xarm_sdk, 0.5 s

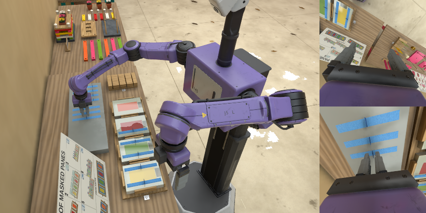R 591 -417 39, 0 0 -100, -96 29 0, 18. L 520 334 423, 0 0 -100, 0 100 0, 94. Base. Camera 765 673 1054, -38 -63 -68, -87 49 2
right.set_servo_cartesian([591.1, -416.6, 39.2, 179.8, 0.2, -106.6])
right.set_gripper_position(159)
left.set_servo_cartesian([520.4, 334.1, 423.4, -180.0, 0.0, -180.0])
left.set_gripper_position(850)
base.move(0.0, 0.0, 0.0)

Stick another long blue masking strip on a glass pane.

right.set_servo_cartesian([591.0, -416.2, 14.9, 180.1, -0.2, -106.5])
left.set_servo_cartesian([520.5, 334.1, 423.4, -180.0, 0.0, -179.9])
